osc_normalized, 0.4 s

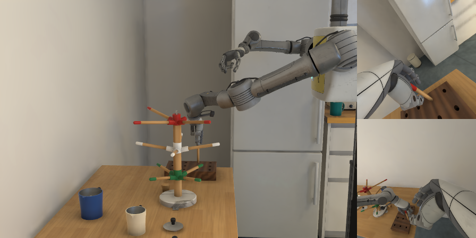R 465 -401 488, 5 64 -77, 100 -9 -1, 30, tips 15 28 134, 25 73 136, 7 74 135, -11 43 72. L 617 -245 150, 0 -2 -100, 0 100 -2, 29, tips 15 -28 134, 26 -73 135, 6 -74 135, -11 -43 71. Base. Camera 509 1682 647, 10 -98 -19, -99 -10 -2

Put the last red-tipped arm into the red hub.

[0.000, 0.000, 0.000, 0.000, 0.000, 0.000, 0.42, 0.000, 0.000, 0.000, 0.000, 0.000, 0.000, 0.000, 0.000, 0.000, 0.000, 0.000, 0.000, 0.005, -0.001, -0.010, 0.000, 0.000, 0.000, 0.42, 0.000, 0.000, 0.000, 0.000, 0.000, 0.000, 0.000, 0.000, 0.000, 0.000, 0.000, 0.000, 0.000, 0.000, 0.000]
